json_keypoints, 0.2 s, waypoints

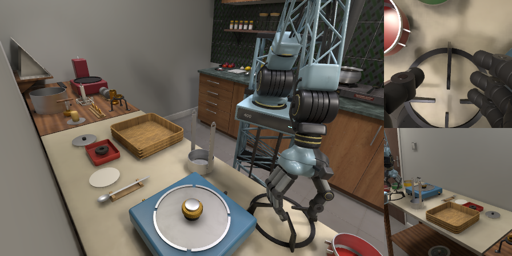R 538 231 101, 29 14 -95, 48 -87 2, 63, tips 0 -45 176, 30 41 178, 0 41 178, -30 41 178. Camera 1006 203 534, -73 -50 -47, -58 82 3
{"arm": {"points": [503.0, 213.7, 214.7, 517.6, 267.1, 100.4, 557.8, 194.7, 101.7], "thumb": [0.0, -44.9, 176.0], "index": [30.3, 41.0, 178.1], "middle": [0.0, 41.3, 178.1], "ring": [-30.3, 41.3, 178.4]}}

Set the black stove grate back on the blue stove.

{"arm": {"points": [505.6, 215.0, 211.9, 525.2, 257.4, 97.1, 554.6, 203.3, 98.7], "thumb": [0.0, -32.9, 176.0], "index": [30.3, 29.0, 178.1], "middle": [0.0, 29.3, 178.1], "ring": [-30.3, 29.3, 178.4]}}
